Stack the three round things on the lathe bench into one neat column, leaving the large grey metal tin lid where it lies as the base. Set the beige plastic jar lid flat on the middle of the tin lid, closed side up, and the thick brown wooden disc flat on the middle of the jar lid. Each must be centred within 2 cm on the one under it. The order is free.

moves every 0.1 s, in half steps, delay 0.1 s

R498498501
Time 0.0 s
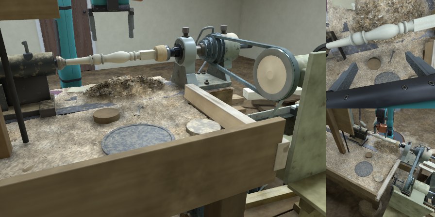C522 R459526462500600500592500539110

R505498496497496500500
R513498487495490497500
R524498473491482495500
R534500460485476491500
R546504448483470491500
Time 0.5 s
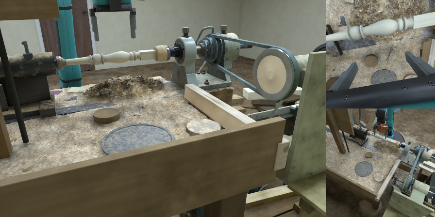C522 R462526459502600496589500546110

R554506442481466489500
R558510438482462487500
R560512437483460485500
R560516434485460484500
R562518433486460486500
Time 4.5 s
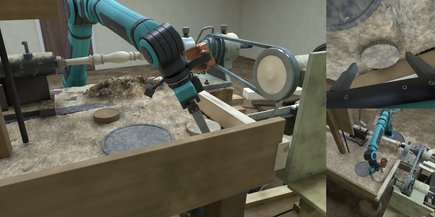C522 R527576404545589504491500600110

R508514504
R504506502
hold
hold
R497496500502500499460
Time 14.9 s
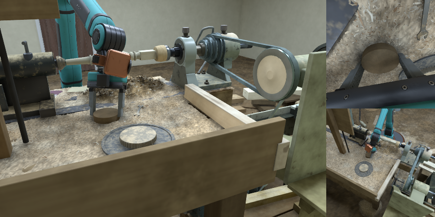C522 R456579426494593465599500484078

R513452482500492500500
R525442467500486500500
R543442445500476500500
R558452425499468498500
R568466415499462498500
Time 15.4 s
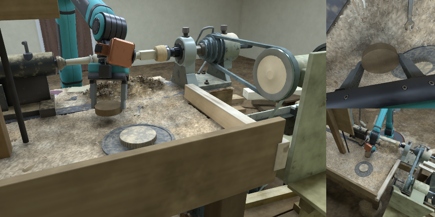C522 R460570421497593465600500493078

R571480410499462498500
R573490409499462498500
R571500413499464498500
R561506423499470498500
R549510440499478498500
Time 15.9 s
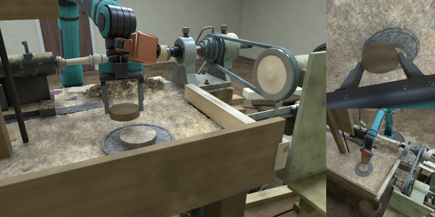C522 R476566401507594465598500521078

R533508458499486498500
R522506473499492498500
R510502487
R503500495
hold
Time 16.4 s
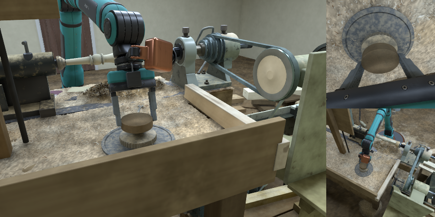C522 R484568391512593466595500532078

hold
R498508501
R498518501
R499526498
R499524498
R498518501
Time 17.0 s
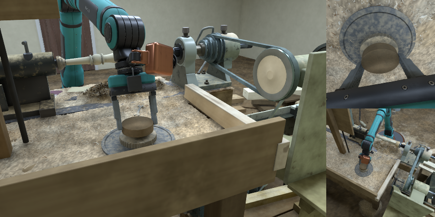C522 R484571390512593466595500532078

R498510501
R498504501
R498502501
hold
hold
R498502501500500500532
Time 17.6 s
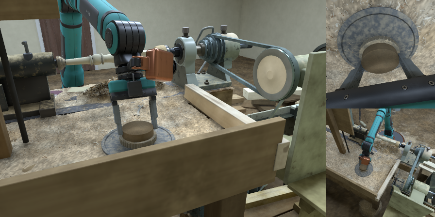C522 R484574390512593466595500532078

hold
hold
hold
R498488504
R496474508
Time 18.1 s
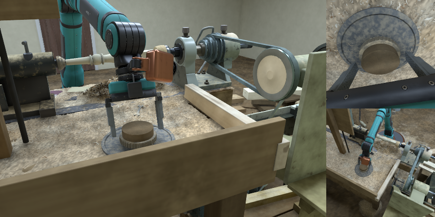C522 R484574390512593466595500532110

R492454519
R486440537
R477436561
R470442588
R466456599
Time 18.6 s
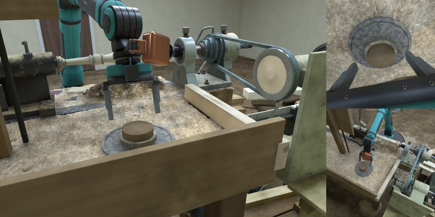C522 R482564398512593466595500532110

R465470597
R470482581
R477488561
R486492540
hold
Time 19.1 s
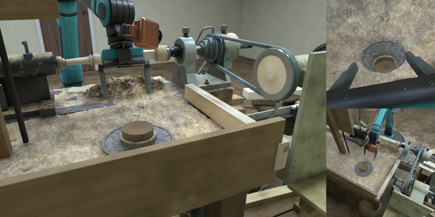C522 R475559416512593465595500532110

hold
hold
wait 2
R497496502
R497494502
hold
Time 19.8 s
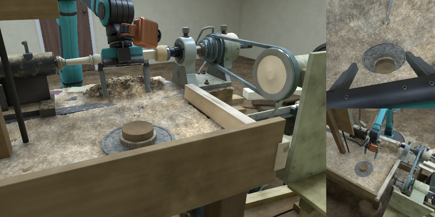C522 R475559417512593466595500532110

hold
hold
hold
hold
hold
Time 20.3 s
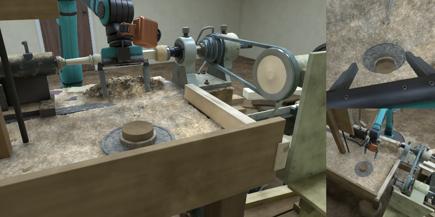C522 R475559418512593466595500532110

hold
hold
hold
hold
hold
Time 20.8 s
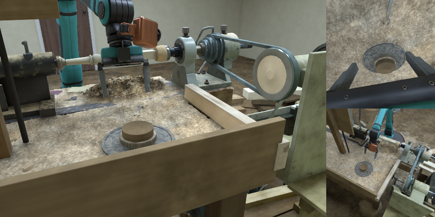C522 R475559418512593466595500532110

done
